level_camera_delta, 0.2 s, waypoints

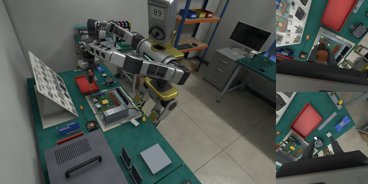R -246 557 1031, 0 100 0, -4 0 100, 52. L -221 582 783, 0 100 -1, 72 1 69, 28. Base. Camera 777, 8 64 76, 99 -13 0

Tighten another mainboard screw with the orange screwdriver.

R500500500 L500500500500445500490 B500500500
